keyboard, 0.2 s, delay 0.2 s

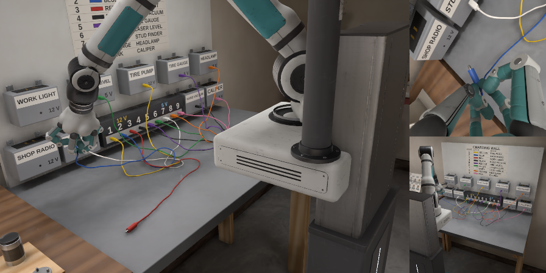R -387 376 913, -33 91 26, 52 41 -75, 14, tips 0 28 99, 25 -8 108, 9 2 141, -8 -1 138, -25 -8 109. Base. Camera 526, -2 36 93, 100 5 0

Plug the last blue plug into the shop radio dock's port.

> a25 f17 w3 i2 q6 l1 x14
